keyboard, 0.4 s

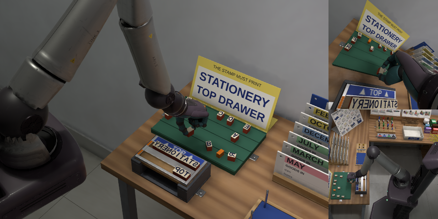R 47 1005 1029, 1 100 0, 77 0 64, 7, tips 15 32 124, 15 63 125, 6 44 71, -10 41 63, -21 39 56. Base. Camera 1087, -2 67 74, 100 3 0

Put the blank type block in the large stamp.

> a32 r7 s76 q8 x7 thumb 1 1 -1 middle 0 0 -4 ring -1 0 -3 little 0 1 -3
